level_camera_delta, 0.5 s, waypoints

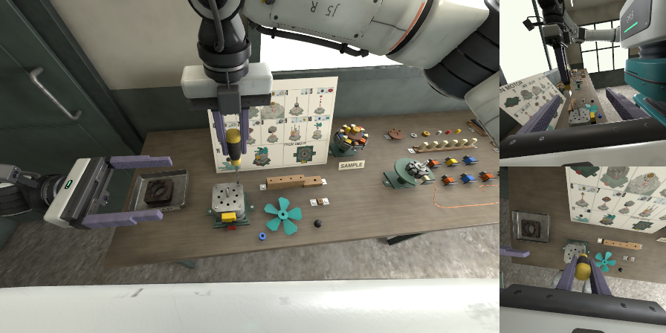R -34 293 265, 0 100 1, 99 0 11, 29. L -182 316 182, 99 6 11, 11 0 -99, 113. Base. Head -1 54. Camera 1354, 0 81 59, 100 0 0

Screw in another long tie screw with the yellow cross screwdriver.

R501507500500513499472 L500500500 B500500500
